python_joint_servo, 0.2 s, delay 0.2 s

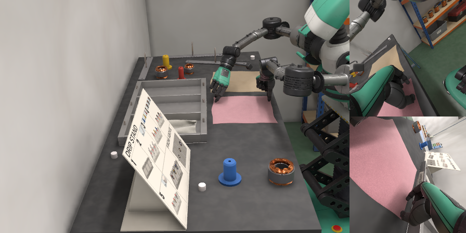R joints 106 75 -96 117 93 -41 -45, 547 -213 15, 42 -10 -90, 24 97 1, 18, tips 15 24 124, 15 70 126, 6 43 74, -10 40 66, -21 39 60. L joints 115 14 -100 113 102 -43 -10, 320 -155 17, 0 1 -100, 24 97 0, 17, tips 15 -25 125, 15 -70 126, 7 -43 74, -10 -40 66, -21 -39 60. Torso joints 141. Base. Camera 925 1500 845, -9 -88 -46, -99 14 -7
right.servo_j([1.851, 1.309, -1.674, 2.040, 1.615, -0.714, -0.783])
right.gripper.move(0.018)
right.move_thumb(0.015, 0.024, 0.124)
right.move_index(0.015, 0.070, 0.126)
right.move_middle(0.006, 0.043, 0.074)
right.move_ring(-0.010, 0.040, 0.066)
right.move_little(-0.021, 0.039, 0.060)
left.servo_j([2.005, 0.251, -1.744, 1.972, 1.780, -0.754, -0.172])
left.gripper.move(0.017)
left.move_thumb(0.015, -0.025, 0.125)
left.move_index(0.015, -0.070, 0.126)
left.move_middle(0.007, -0.043, 0.074)
left.move_ring(-0.010, -0.040, 0.066)
left.move_little(-0.021, -0.039, 0.060)
torso.move(0.141)
base.move(0.000, 0.000, 0.000)

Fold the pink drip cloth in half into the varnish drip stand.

right.servo_j([1.840, 1.297, -1.679, 2.021, 1.612, -0.709, -0.793])
right.move_little(-0.021, 0.039, 0.059)
left.servo_j([1.991, 0.243, -1.756, 1.963, 1.764, -0.744, -0.173])
left.move_middle(0.007, -0.043, 0.073)
